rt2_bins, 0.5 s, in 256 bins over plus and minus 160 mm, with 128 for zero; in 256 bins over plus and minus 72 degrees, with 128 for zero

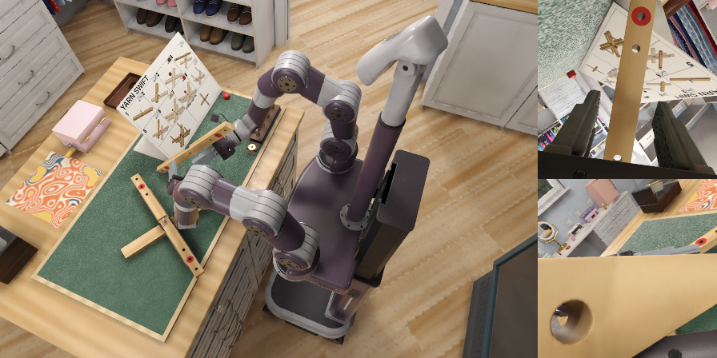R 462 22 218, 54 81 -23, 70 -58 -41, 0. L 541 25 145, 59 -78 -22, 67 31 68, 54. Base. Camera -36 528 1214, 22 -46 -86, -92 -39 -3

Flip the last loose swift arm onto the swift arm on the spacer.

0 128 128 128 128 128 128 255 133 121 127 128 128 128 120 128 128 128
